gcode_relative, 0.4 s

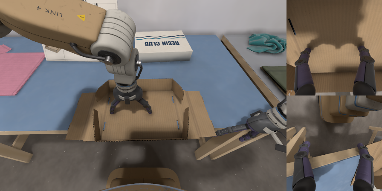R 276 -330 765, -2 39 -92, -2 92 39, 126, tips 0 -75 146, 0 73 147. L 358 47 815, 1 0 -100, 2 -100 0, 126, tips 0 75 146, 0 -74 147. Base. Head 0 52. Camera 108 -2 1235, 62 0 -79, 0 -100 0

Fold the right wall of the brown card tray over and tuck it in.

T1 G91 G1 X0.1 Y2.1 Z6.8
T1 M100 (index) 0.0 0.0 -1.2
T2 G91 G1 X0.0 Y0.0 Z0.0 A0.0 B0.0 C0.0 S117.4
